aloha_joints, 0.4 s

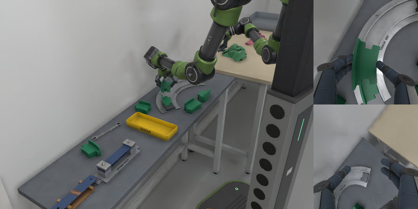R joints 30 2 102 65 -80 80, 580 -327 203, 59 13 -80, -35 -85 -40, 70, tips 0 -44 146, 12 43 146, -12 43 146. L joints -3 15 76 40 -104 39, 571 92 87, 30 -26 -92, -77 -63 -7, 47, tips 0 32 145, 12 -32 147, -12 -32 147. Torso joints 789. Base. Camera -567 1112 880, 66 -55 -52, -65 -76 -3
[-0.054, 0.262, 1.332, 0.691, -1.823, 0.676, 0.37, 0.000, 0.032, 0.145, 0.012, -0.032, 0.147, -0.012, -0.032, 0.147, 0.519, 0.038, 1.780, 1.143, -1.401, 1.398, 0.56, 0.000, -0.044, 0.146, 0.012, 0.043, 0.146, -0.012, 0.043, 0.146, 0.789, 0.000, 0.000, 0.000]

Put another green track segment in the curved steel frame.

[-0.072, 0.284, 1.289, 0.676, -1.825, 0.633, 0.26, 0.000, 0.007, 0.137, 0.012, -0.011, 0.142, -0.012, -0.012, 0.142, 0.520, 0.038, 1.780, 1.144, -1.402, 1.398, 0.56, 0.000, -0.044, 0.146, 0.012, 0.043, 0.147, -0.012, 0.043, 0.147, 0.789, 0.000, 0.000, 0.000]
